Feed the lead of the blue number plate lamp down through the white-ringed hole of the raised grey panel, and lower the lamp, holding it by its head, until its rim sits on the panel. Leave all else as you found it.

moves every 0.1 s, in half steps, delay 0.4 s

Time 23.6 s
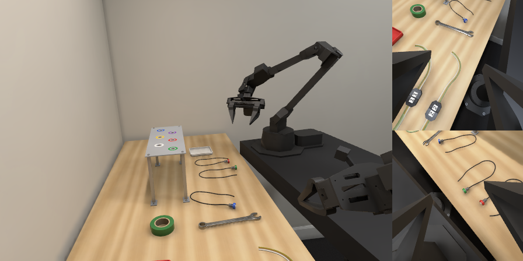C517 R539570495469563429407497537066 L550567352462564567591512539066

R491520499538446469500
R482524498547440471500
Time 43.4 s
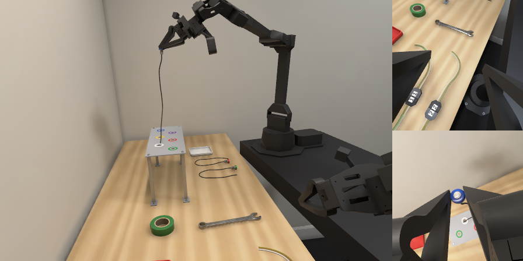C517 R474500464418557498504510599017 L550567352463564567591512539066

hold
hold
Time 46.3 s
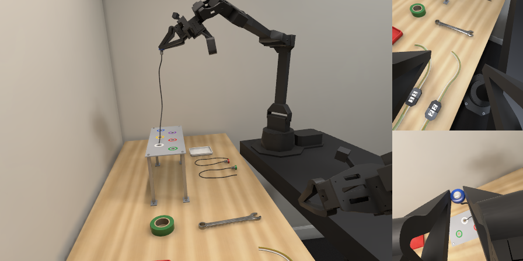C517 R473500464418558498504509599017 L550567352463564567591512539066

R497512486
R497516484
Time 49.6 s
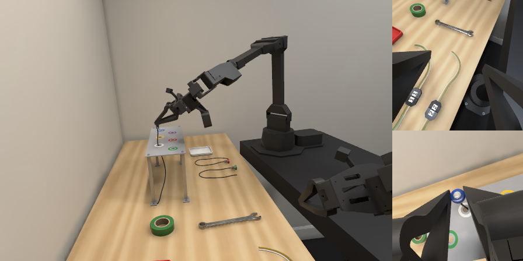C517 R467557450421561497497502600017 L550567352463564567591512539066

hold
hold
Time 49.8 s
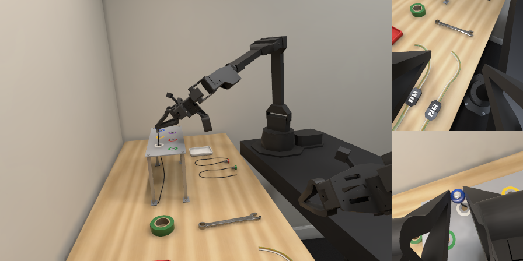C517 R467560451421561497497501600017 L550567352463564567591512539066

hold
R495492498501500502500
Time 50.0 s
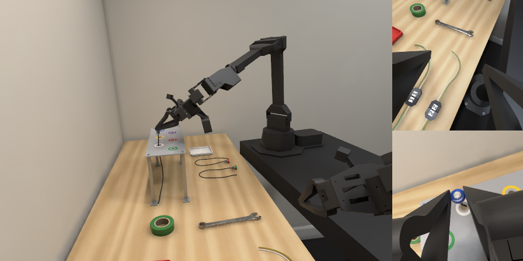C517 R467561451420561497497501600017 L550567352463564567591512539066

R492492496
R495508498504502501500
R497520499506502500500
R499528498504500501500
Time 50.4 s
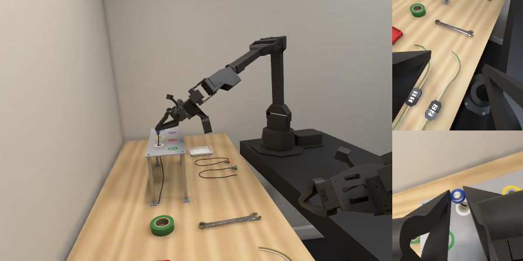C517 R467561451420561497497501600017 L550567352463564567591512539066

R502526495
R502522495
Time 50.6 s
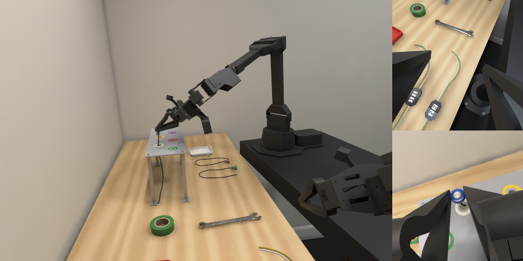C517 R467562451421561497497500600017 L550567352463564567591512539066

R502516493
hold
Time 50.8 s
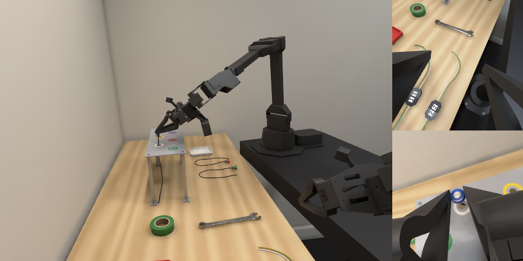C517 R466564451421561499498499600017 L550567352463564567591512539066

hold
hold
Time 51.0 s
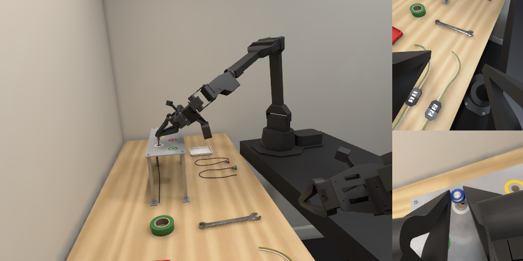C517 R466566451421562500498498600017 L550567352463564567591512539066

hold
R501500496
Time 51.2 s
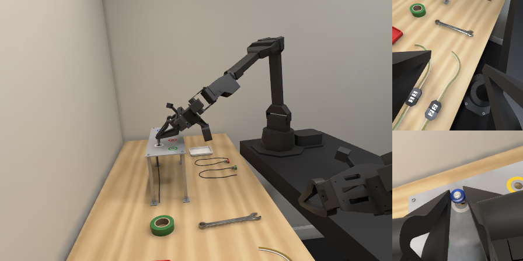C517 R466568450421562500498498600017 L550567352463564567591512539066

R501506496
R501510496
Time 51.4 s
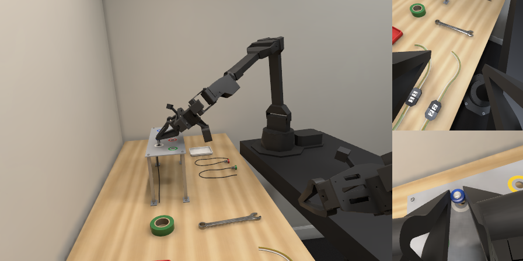C517 R466568450421562500498498600017 L550567352463564567591512539066

R501510497
R501512497
R501514496
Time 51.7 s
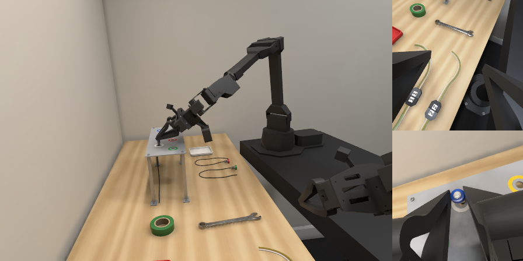C517 R466568450421561500498498600017 L550567352463564567591512539066

R501520496
R501522496
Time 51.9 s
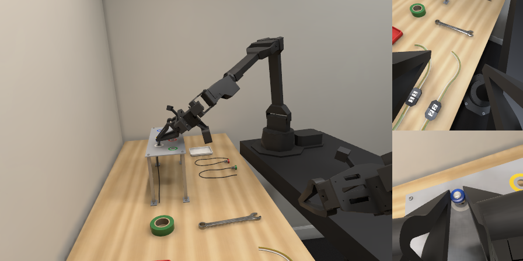C517 R466570450421562499498498600017 L550567352463564567591512539066

R502514493498496501500
hold
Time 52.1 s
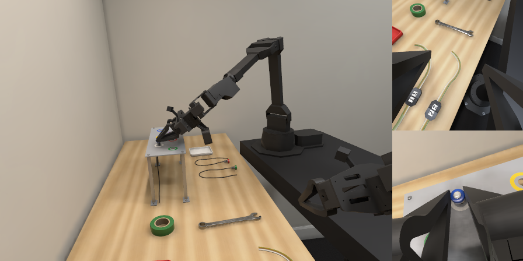C517 R466570450421561500498498600017 L550567352463564567591512539066

hold
R502506495500498500514
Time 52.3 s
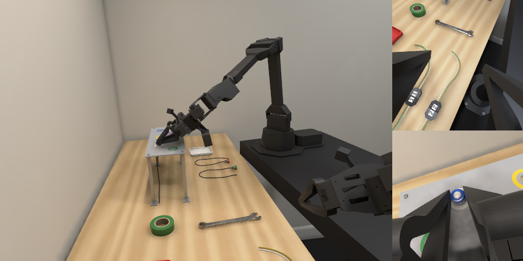C517 R466572451421561500498498600017 L550567352463564567591512539066

hold
hold
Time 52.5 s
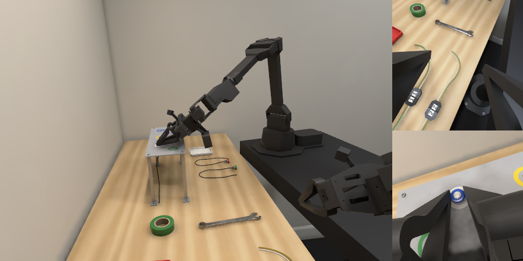C517 R466573451421561499498498600017 L550567352463564567591512539066

R504506492
R504502492
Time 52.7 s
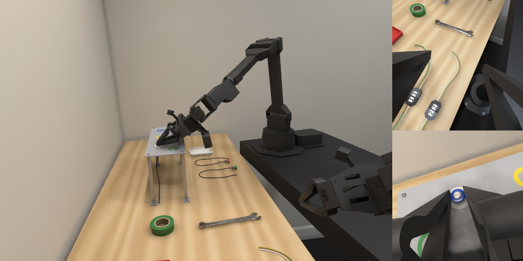C517 R466573451421561499498498600017 L550567352463564567591512539066

R503482490498498501500
R506458492495498504500
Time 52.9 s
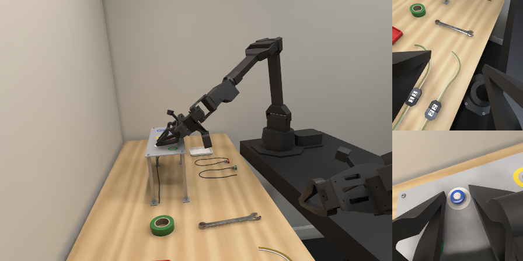C517 R466573451420561499498498600030 L550567352463564567591512539066

R520428497
R537400504494500506536
R558380507
R573382508
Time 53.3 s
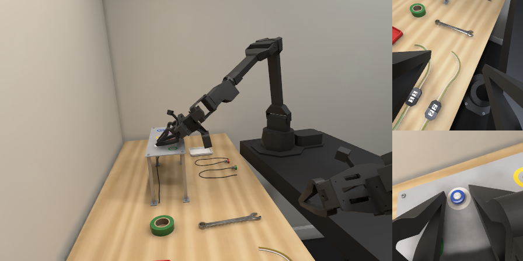C517 R466573451421561499498498600030 L550567352463564567591512539066

R583396506
R582410505
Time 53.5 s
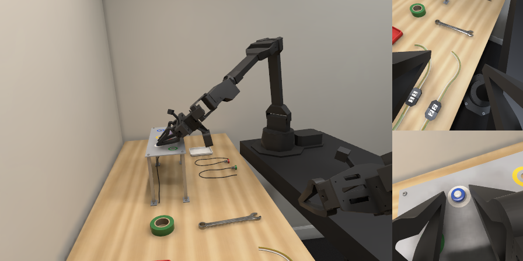C517 R468571450421562499497498600036 L550567352463564567591512539066

R570426505
R554442504497500503500
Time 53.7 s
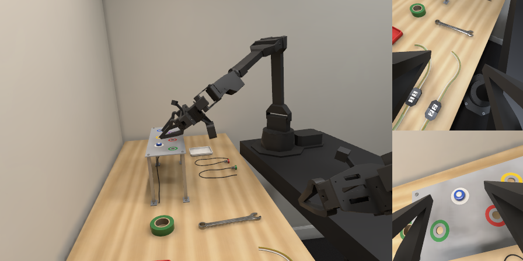C517 R472564451421561499498498600066 L550567352463564567591512539066

R536458504
hold
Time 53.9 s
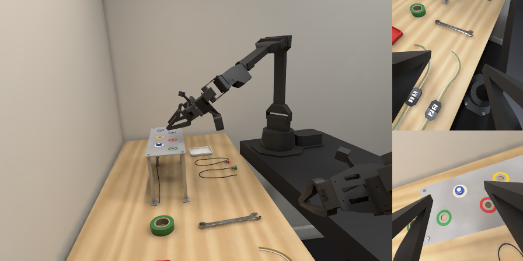C517 R478558451420560499498499600066 L550567352463564567591512539066

hold
R506474504
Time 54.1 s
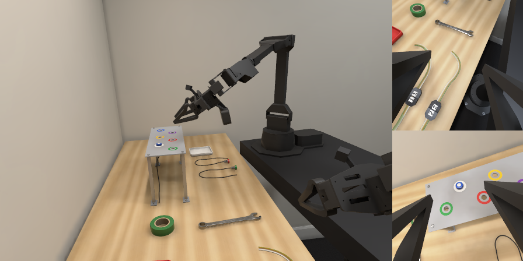C517 R483554451420560499498499600066 L550567352463564567591512539066

hold
hold
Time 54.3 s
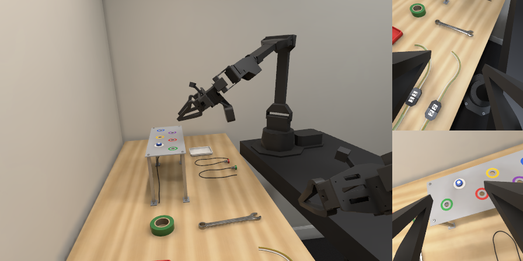C517 R485552451421561499498499600066 L550567352463564567591512539066

hold
hold
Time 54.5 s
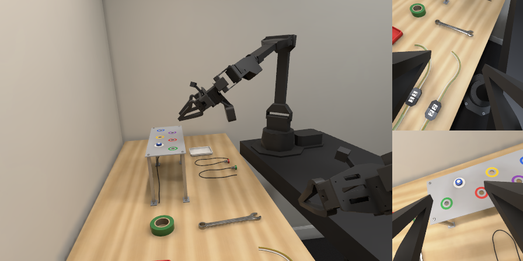C517 R486552451421561499498499600066 L550567352463564567591512539066

hold
hold
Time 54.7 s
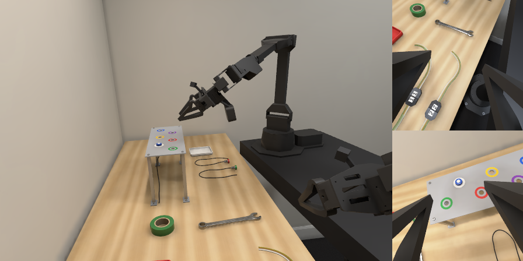C517 R486552451421561499498498600066 L550567352463564567591512539066

hold
hold
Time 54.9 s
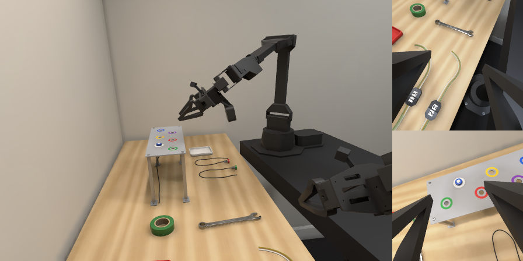C517 R486552451421561499498498600066 L550567352463564567591512539066

hold
hold
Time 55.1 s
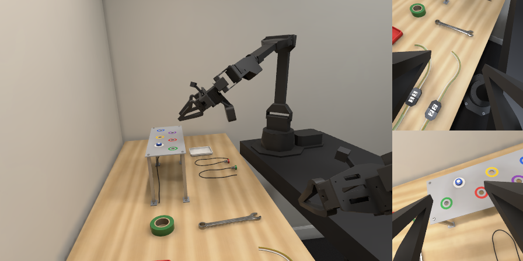C517 R486552451421561499498498600066 L550567352463564567591512539066

done
